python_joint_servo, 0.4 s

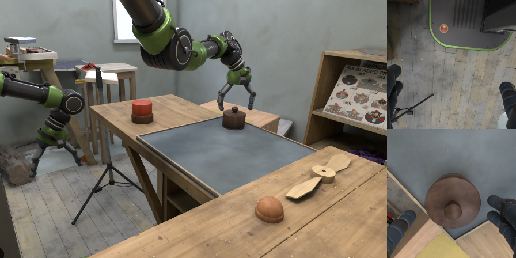R joints -22 38 57 -33 -72 -121, 701 -27 891, 0 0 -100, -85 53 0, 96, tips 0 -57 145, 12 56 147, -12 56 147. L joints 1 -40 109 0 -108 -1, 101 222 699, 0 0 -100, -100 0 0, 126, tips 0 75 145, 12 -74 147, -12 -74 147. Torso joints 653. Base. Camera -68 -714 1196, 59 72 -37, 78 -62 4
right.servo_j([-0.391, 0.665, 0.991, -0.581, -1.259, -2.119])
right.gripper.move(0.096)
right.move_thumb(0.000, -0.057, 0.145)
right.move_index(0.012, 0.056, 0.147)
right.move_middle(-0.012, 0.056, 0.147)
left.servo_j([0.011, -0.702, 1.894, -0.005, -1.889, -0.012])
left.gripper.move(0.126)
left.move_thumb(0.000, 0.075, 0.145)
left.move_index(0.012, -0.074, 0.147)
left.move_middle(-0.012, -0.074, 0.147)
torso.move(0.653)
base.move(0.000, 0.000, 0.000)

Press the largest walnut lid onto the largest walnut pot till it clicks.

right.servo_j([-0.391, 0.667, 0.932, -0.595, -1.210, -2.083])
right.gripper.move(0.097)
right.move_thumb(0.000, -0.058, 0.145)
